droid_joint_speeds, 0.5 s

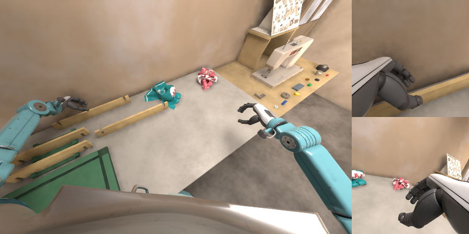R joints -1 43 -4 120 34 -39 36, 491 -270 155, 39 40 -83, 92 -9 39, 34, tips 15 22 124, 21 71 125, 4 71 125. L joints 19 54 -5 62 75 -38 21, 532 576 83, 36 -43 -83, -76 -65 0, 34, tips 15 -22 125, 21 -71 125, 4 -71 125. Torso joints 350. Base. Head 5 54. Camera 128 8 599, 59 5 -80, 9 -100 0

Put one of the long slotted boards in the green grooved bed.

[0.00, 0.00, 0.00, 0.00, 0.00, 0.00, 0.00, 0.65, 0.000, 0.000, 0.000, 0.000, 0.000, 0.000, 0.000, 0.000, 0.000, 0.01, 0.00, 0.00, -0.01, 0.00, 0.00, -0.01, 0.64, 0.000, 0.000, 0.000, 0.000, 0.000, 0.000, 0.000, 0.000, 0.000, 0.000, -0.004, 0.019, -0.059, 0.00, 0.00]
